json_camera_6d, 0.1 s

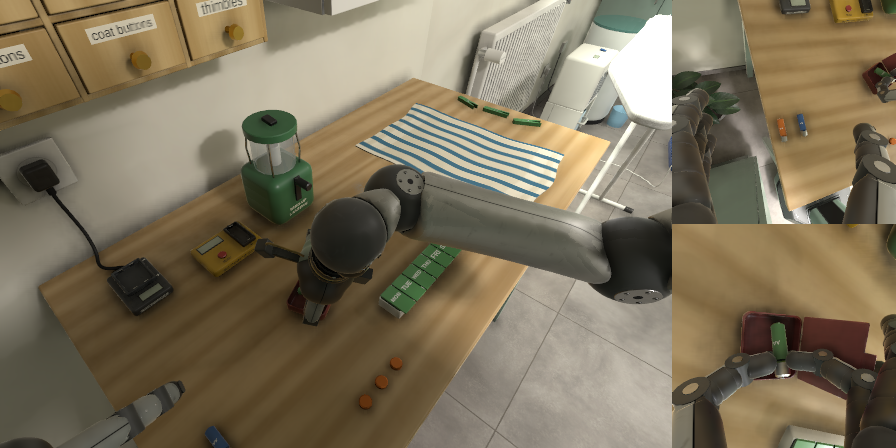R -35 101 578, -20 38 90, 17 -89 42, 7, tips 0 -16 129, 23 88 140, 0 9 131, -23 88 140. L -208 183 294, -13 22 97, 85 -48 22, 126, tips 0 76 145, 23 -74 147, 0 -74 147, -23 -74 147. Camera 511, 0 -71 -70
{"right": {"position": [-0.035, 0.101, 0.578], "rotation": [-0.964, -0.238, -0.116, 0.170, -0.893, 0.418], "gripper": 0.007, "thumb": [0.000, -0.016, 0.129], "index": [0.023, 0.088, 0.140], "middle": [0.000, 0.009, 0.131], "ring": [-0.023, 0.088, 0.140]}, "left": {"position": [-0.208, 0.183, 0.294], "rotation": [-0.515, -0.849, 0.121, 0.848, -0.483, 0.218], "gripper": 0.126, "thumb": [0.000, 0.076, 0.145], "index": [0.023, -0.074, 0.147], "middle": [0.000, -0.074, 0.147], "ring": [-0.023, -0.074, 0.147]}}

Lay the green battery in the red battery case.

{"right": {"position": [-0.035, 0.105, 0.584], "rotation": [-0.965, -0.237, -0.115, 0.169, -0.893, 0.418], "gripper": 0.000, "thumb": [0.000, -0.013, 0.127], "index": [0.023, 0.088, 0.139], "middle": [0.000, 0.005, 0.129], "ring": [-0.023, 0.088, 0.139]}, "left": {"position": [-0.208, 0.183, 0.294], "rotation": [-0.514, -0.849, 0.121, 0.848, -0.483, 0.219], "gripper": 0.126, "thumb": [0.000, 0.076, 0.145], "index": [0.023, -0.074, 0.147], "middle": [0.000, -0.074, 0.147], "ring": [-0.023, -0.074, 0.147]}}
